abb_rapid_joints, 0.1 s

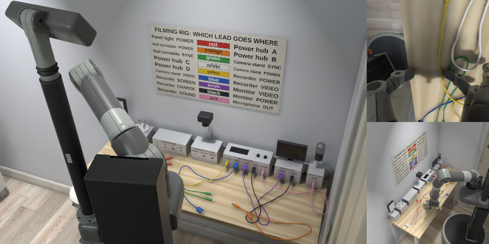R joints -48 57 -24 127 -86 -18 144, 401 122 16, 1 -9 -100, 96 -27 3, 69, tips 0 -43 166, 30 124 157, 0 49 172, -30 122 159. Torso joints 857. Base. Camera -809 -318 1312, 79 17 -59, 16 -99 -6
MoveAbsJ [-48.1,57.5,-24.3,127.4,-85.5,-18.3,144.2], vmax, fine, tool0;
g_MoveTo 68.8;
Set_thumb [0.0,-43.1,165.6];
Set_index [30.3,124.4,156.6];
Set_middle [0.0,49.0,172.4];
Set_ring [-30.3,122.1,159.3];
Set_torso [857.4];
Set_base [0.0,0.0,0.0];

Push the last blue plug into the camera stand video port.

MoveAbsJ [-48.2,58.4,-23.9,127.0,-84.4,-17.8,143.1], vmax, fine, tool0;
g_MoveTo 83.0;
Set_thumb [0.0,-51.1,165.6];
Set_index [30.3,125.1,156.0];
Set_middle [0.0,54.0,174.4];
Set_ring [-30.3,125.3,156.2];
Set_torso [856.5];
Set_base [-0.1,0.0,0.0];
